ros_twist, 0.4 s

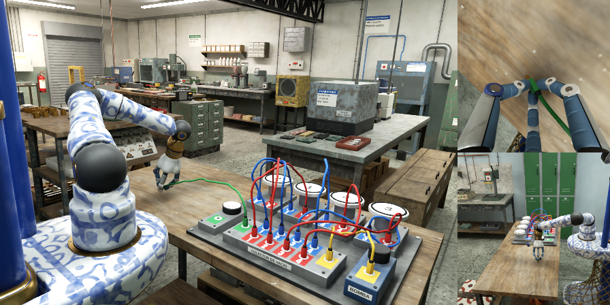R 454 293 901, -4 39 -92, 10 -91 -39, 11, tips 0 -15 145, 12 7 145, -11 5 145. Base. Camera -281 -651 1363, 74 62 -26, 65 -76 3

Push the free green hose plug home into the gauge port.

twist: {linear: {x: -0.002, y: -0.013, z: 0.012}, angular: {x: 0.00, y: 0.00, z: 0.00}}
gripper: {position: 0.000}
thumb: {thumb_x: 0.000, thumb_y: 0.012, thumb_z: -0.007}
index: {index_x: -0.017, index_y: -0.007, index_z: -0.014}
middle: {middle_x: 0.014, middle_y: -0.006, middle_z: -0.014}
cmd_vel: {linear: {x: 0.000, y: 0.000}, angular: {z: 0.000}}
